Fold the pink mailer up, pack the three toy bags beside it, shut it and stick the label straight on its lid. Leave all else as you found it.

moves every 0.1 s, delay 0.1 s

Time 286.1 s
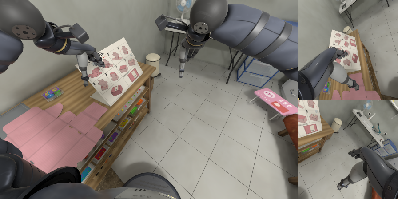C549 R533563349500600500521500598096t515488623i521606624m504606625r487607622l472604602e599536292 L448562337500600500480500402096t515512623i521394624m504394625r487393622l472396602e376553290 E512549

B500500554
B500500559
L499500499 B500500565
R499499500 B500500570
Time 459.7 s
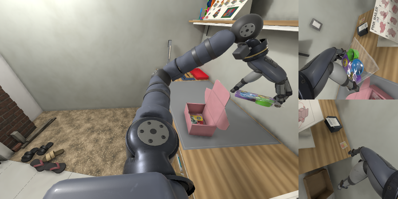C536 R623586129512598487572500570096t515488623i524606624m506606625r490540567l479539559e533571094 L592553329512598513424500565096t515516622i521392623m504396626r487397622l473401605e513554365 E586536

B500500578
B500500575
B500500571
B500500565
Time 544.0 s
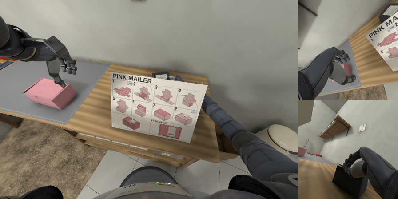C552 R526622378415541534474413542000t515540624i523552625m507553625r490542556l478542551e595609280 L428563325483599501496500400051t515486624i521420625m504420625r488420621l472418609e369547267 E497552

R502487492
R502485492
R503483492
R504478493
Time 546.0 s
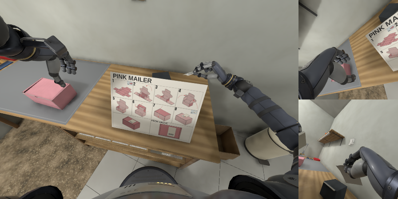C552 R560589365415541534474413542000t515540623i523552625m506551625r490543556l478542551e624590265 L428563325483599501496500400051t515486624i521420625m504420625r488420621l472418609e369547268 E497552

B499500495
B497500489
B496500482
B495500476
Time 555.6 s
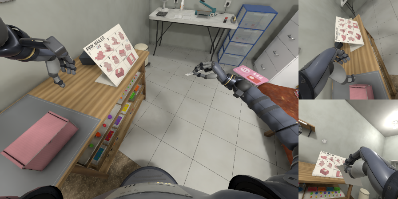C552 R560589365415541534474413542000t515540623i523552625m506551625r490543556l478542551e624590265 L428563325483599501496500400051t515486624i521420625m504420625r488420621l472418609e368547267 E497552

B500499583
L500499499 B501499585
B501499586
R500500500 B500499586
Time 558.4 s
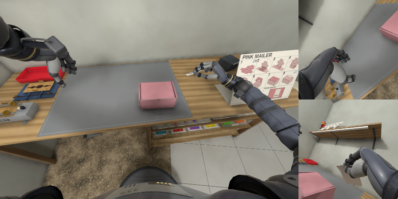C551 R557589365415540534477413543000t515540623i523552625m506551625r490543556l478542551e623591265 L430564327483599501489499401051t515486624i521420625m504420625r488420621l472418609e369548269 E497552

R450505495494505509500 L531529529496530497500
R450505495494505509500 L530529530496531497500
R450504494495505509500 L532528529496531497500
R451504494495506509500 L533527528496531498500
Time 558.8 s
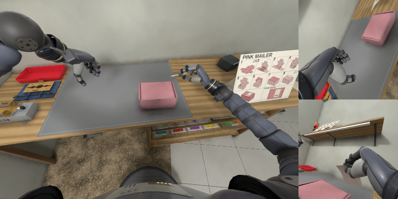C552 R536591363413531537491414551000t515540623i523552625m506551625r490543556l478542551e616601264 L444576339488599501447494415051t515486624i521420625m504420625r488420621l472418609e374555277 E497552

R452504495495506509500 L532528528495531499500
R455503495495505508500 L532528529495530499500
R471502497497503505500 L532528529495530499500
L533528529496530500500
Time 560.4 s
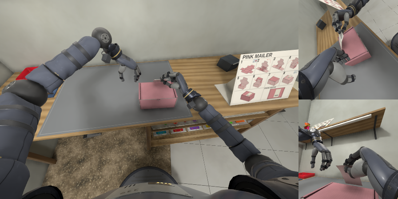C552 R518599361412524542504418557000t515540623i523552625m506551625r490543556l478542551e600616262 L475599363486599497402486484051t515486624i521420625m504420625r488420621l472418609e407564306 E497552

R501512493 L515502505
R501513490 L515502505
R501513488 L515502504501500500500
R500514489 L515502504
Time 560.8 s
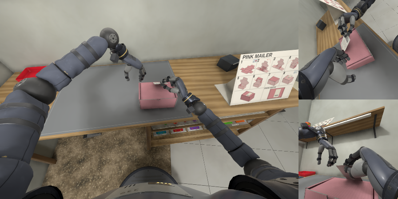C552 R518604358412524542504418557000t515540623i523552625m506551625r490543556l478542551e599618257 L481600365486599498402486483051t515486624i521420625m504420625r488420621l472418609e412564308 E497552

R500514491 L514502504
R501513493 L508501503
R501512494
L500500500
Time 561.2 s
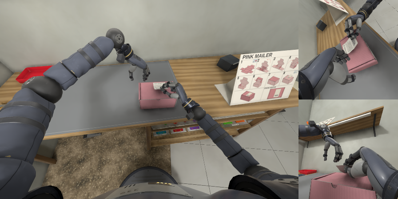C552 R519610354412524542504418557000t515540623i523552625m506551625r490543556l478542551e598620253 L485601366486599498402486483051t515486624i521420625m504420625r488420621l472418609e416564310 E497552

R499502499 L500500500500500499500
L500500500
hold
hold
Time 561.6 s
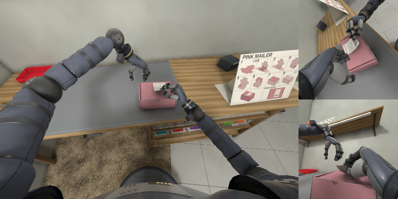C552 R519611354412524542504418557000t515540623i523552625m506551625r490543556l478542551e598620253 L485601367487599498402487483051t515486624i521420625m504420625r488420621l472418609e416565309 E497552

hold
hold
L499500499
hold
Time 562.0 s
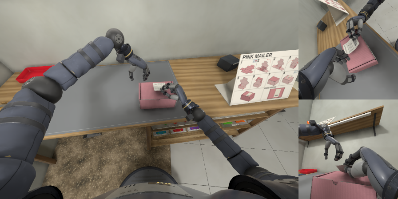C552 R519611354412524542504418557000t515540623i523552625m506551625r490543556l478542551e598620253 L485601366487599498402487483051t515486624i521420625m504420625r488420621l472418609e415565309 E497552

hold
hold
L521504505
L541508511
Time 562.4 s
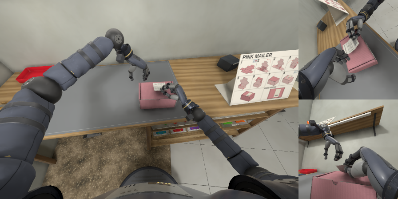C552 R519611354412524542504418557000t515540623i523552625m506551625r490543556l478542551e598620253 L486601367487599498402487483051t515486624i521420625m504420625r488420621l472418609e415565309 E497552

L547511511
L540512510
L529513507501499500500
L519513505e520500503
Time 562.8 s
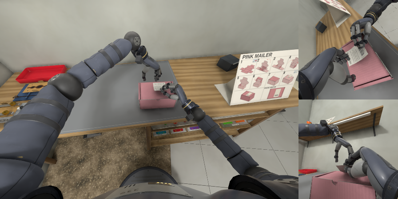C552 R519611354412524542504418557000t515540623i523552625m506551625r490543556l478542551e598620253 L505606371486599498402486483051t515486624i521420625m504420625r488420621l472418609e434565314 E497552

L512515503
L507516501
L503515500
L500513500
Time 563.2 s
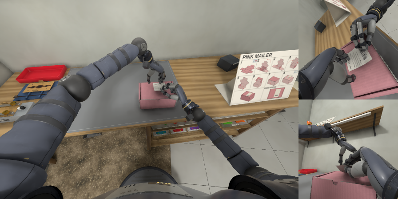C552 R519611354412524542504418557000t515540623i523552625m506551625r490543556l478542551e598620253 L508613372486599498403486482051t515486624i521420625m504420625r488420621l472418609e438567314 E497552

Rt500507498i499496498 L500510500
L500508500
hold
Rt500505499i500497499m499497499
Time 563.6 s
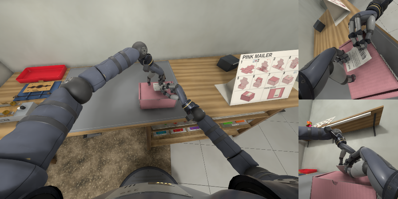C551 R519611354412524542504418557000t514540623i523552625m506551625r490543556l478542551e598620253 L509615372487599499402487482050t515486624i521421625m504421625r488420621l472418609e438569314 E497552

R500499501t500502500i500499500m500499500 Lm499499501
R500498501t500499500i500501500m500501500
R500498502t500498500i500502500m500502500 Li500499501
R500498502t500496500i500504500m500503500 Lm499498501
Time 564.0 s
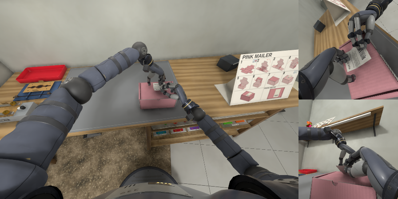C551 R519610355412524542504418557000t514539624i523553625m506553625r490543556l478542551e598620253 L509615372487599499402487483049t515486624i521421625m504422625r488420621l472418609e438569314 E497552

R500498502t500495500i500505500m500505500 Li500498501
Rt500491500i500508500m500509500r500499502l500498504 Lm500498501
R500499501t501490500i500507500m500508500r500498506l500499503 Li500498500m500498501
Rt501491500r500499504l501498506
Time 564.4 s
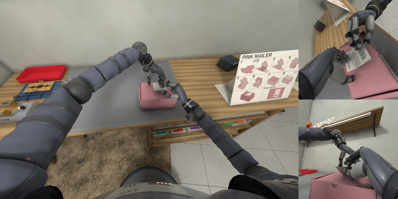C551 R519609355412524542504418557014t514531624i523560625m506561625r490542558l478541553e598620254 L509615373488599499402487482050t515486624i521421626m504421625r488420621l472418609e438569314 E497552

R500500501t502493500l501500503 Lm500497501
Rr501498503l500500503
Rt502498501i500501501r501498504l500500502 Li500497500
Rt502500501
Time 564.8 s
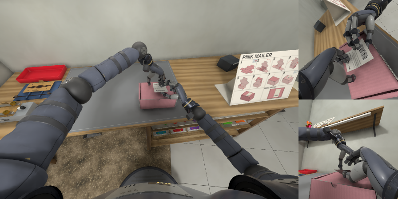C551 R519609355412524542504418557023t514525624i523563625m506563625r490540563l478540557e598620254 L509615373488599499402487482050t515486624i521421626m504421625r488420621l472418609e438569314 E497552

R500500500t502501501r500501503l501499502 Lm501497501
R500500498t502502501l501499502
R500500497t502502500e498502495
R500500495t503502500 Lm500496501
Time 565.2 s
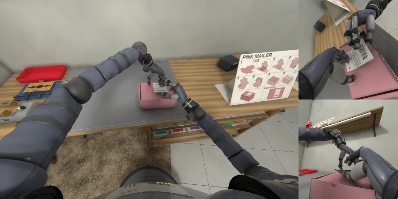C552 R519609355413524542504418557022t514526625i523563626m506563625r490540566l479539560e598620253 L509615373488599499402488482050t515486624i521420626m504421625r488420621l472418609e438569313 E497552

R500500494t503502500
R500499493500500500500t504502500 Li500499500
R501499494t501503500
R501500494t499503500
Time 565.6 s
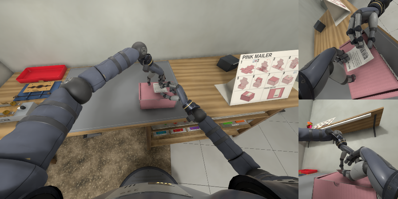C551 R519609352413524542504418557020t517528625i523563626m506563625r490540566l479539560e598620251 L509615373487599499402487482051t515486624i521419625m504421625r488420621l472418609e438569314 E497552

R501500493
R501501491 Li500500499
R502500487
R502498479 Li500501500
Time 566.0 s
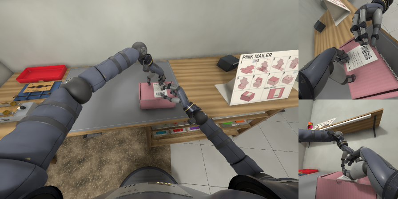C551 R519609347413525542504418557017t516531625i523563626m506563625r490540566l479539560e600620247 L509615373487599499402487482051t515486624i521419625m504421625r488420621l472418609e438569314 E497552

R503497470 Lm499496501
R503496461
R503496462
R502498477 L499504500m499495501
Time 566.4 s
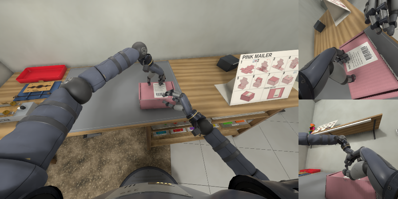C551 R521607333413525542504418557017t516531625i523563626m506563625r490540566l479539560e603618233 L509615373487599499402487482051t515486624i521420625m504421625r488420621l472418609e438569314 E497552

Li500501500
hold
hold
hold
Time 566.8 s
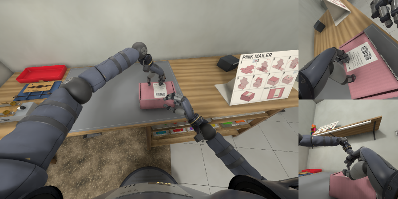C551 R521607331413524542504418557017t516531625i523563626m506563625r490540566l479539560e603618231 L509615372487599499402487482050t515486624i521420625m504421625r488420621l472418609e438569314 E497552

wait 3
L499500500
L499495500
L499492500m500496501
L500491497m501501500
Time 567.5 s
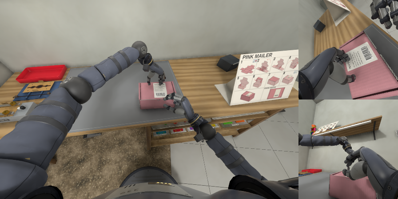C552 R521607331413525542504418557017t516531625i523563626m506563625r490540566l479539560e603618231 L508614372487599498402487482052t515486624i521421625m503416626r488420621l472418609e438568313 E497552

R499500500 L501493481m501504499
L503496467
L502502474
L501506489
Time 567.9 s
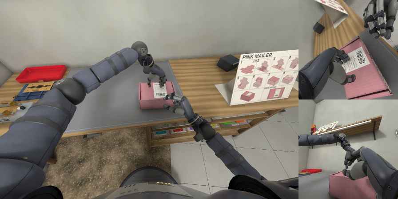C551 R521607331413525542504418557017t516531625i523563626m506563625r490540566l479539560e603618231 L509612363487599499402487482051t515486624i521421625m504420625r488420621l472418609e431570313 E497552

L501511498
L500513500
L499509500
L499503500
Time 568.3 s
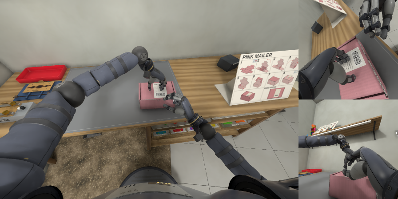C551 R521607331413524542504418557017t516531625i523563626m506563625r490540566l479539560e603618231 L509616362487599499402487482050t515486624i521421625m504421625r488420621l472418609e431572312 E497552

L499498500i500499500e499495501
L499494500m500500501
L500491500
L500491497
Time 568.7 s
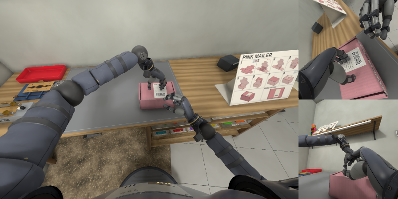C552 R521608331413525542504418557017t516531625i523563626m506563625r490540566l479539560e603618231 L509614362487599498402487482051t515486624i521420625m504420625r488420621l472418609e431571312 E497552

L502492481
L503496468
L502502474
L500507490
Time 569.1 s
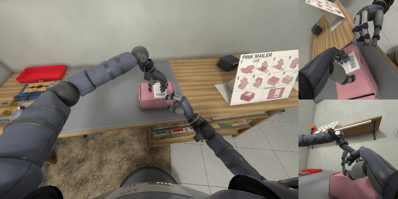C551 R521608331413524542504418557017t516531625i523563626m506563625r490540566l479539560e603618231 L510612353487599499402487482051t515486624i521420625m504420626r488420621l472418609e426571311 E497552

L500512499
L500514501
L500509500
hold
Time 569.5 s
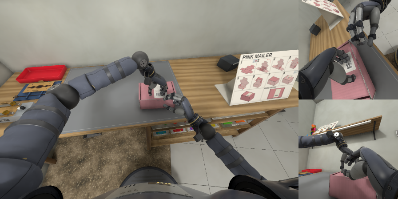C551 R521608331413525542504418557017t516531625i523563626m506563625r490540566l479539560e603618231 L510616353487599499402487482050t515486624i521420625m504421625r488420621l472418609e426573311 E497552

hold
hold
Rt499493500i500507500m500508500 L499499500
Rt499484500i500516500m500516500 L499494500m500498501
Rt500480500i500520500m500520500 L500484500
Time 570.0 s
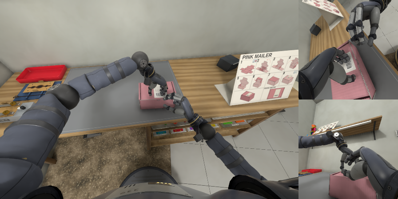C552 R521608331413525542504418557024t515528625i523566626m506567625r490540566l479539560e603618231 L510616353487599498402487482050t515486624i521420625m504421626r488420621l472418609e426573310 E497552

L500476499t500504500i500496500m500496500r500496500l500496500
Ri500507499 L496474499500496499500t500505500i500495500m500495499r500495500l501497500e491486501
L489478499501491497500
L478480497501489495500l500498500
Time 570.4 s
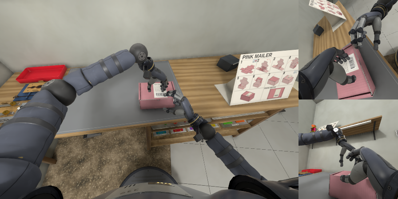C552 R521607331413524542504418557058t515510625i523584625m506584625r490540566l479539560e603618231 L509606352488599498403488478058t515489624i521416625m504416625r488416621l473415609e424569311 E497552

L468482495501488495500
L456484494502488496500
L448486492502488496500
L438490490501488495500
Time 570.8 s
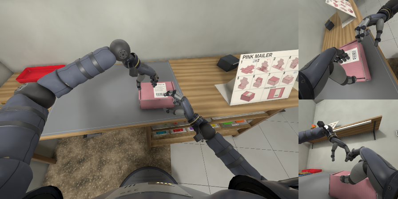C552 R521607331413524542504418557059t515509625i523584625m506584625r490540566l479539560e603618231 L491598350496600500409496459060t515491624i521415625m504415625r488415621l472413609e404568303 E497552

L436492490501489495500e445498461
L457496493500493498500
hold
L501501501
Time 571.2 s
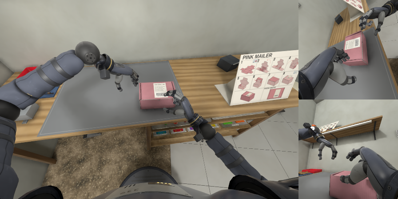C551 R521607331413525542504418557059t515509625i523584625m506584625r490540566l479539560e604618231 L474596347501600501414501450061t515491624i521415625m504415625r488415621l472413609e389567293 E497552

hold
L500500500500500500500
hold
hold
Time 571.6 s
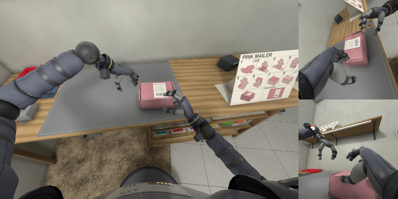C551 R521607331413525542504418557059t515509625i523584625m506584625r490540566l479539560e603618231 L474596347500600500414500450061t515491624i521415625m504415625r488415621l472413609e389567292 E497552

R501500500
hold
hold
hold
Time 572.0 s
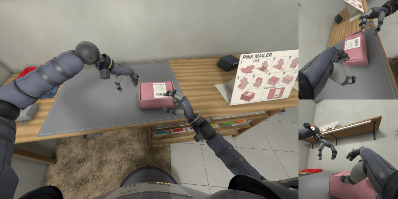C552 R521607331413525542504418557059t515509625i523584625m506584625r490540566l479539560e603618231 L474596347500600500414500450061t515491624i521415625m504415625r488415621l472413609e389567292 E497552

hold
hold
hold
hold
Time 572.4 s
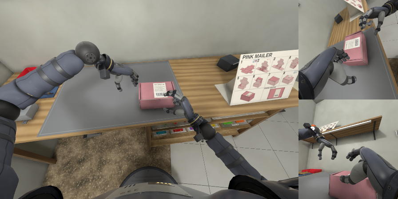C552 R521607331413525542504418557059t515509625i523584625m506584625r490540566l479539560e603618231 L474596347500600500414500450061t515491624i521415625m504415625r488415621l472413609e389567292 E497552

hold
hold
hold
hold
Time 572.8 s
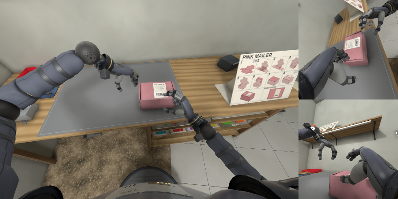C552 R521607331413525542504418557059t515509625i523584625m506584625r490540566l479539560e603618231 L474596347500600500414500450061t515491624i521415625m504415625r488415621l472413609e389567292 E497552

done
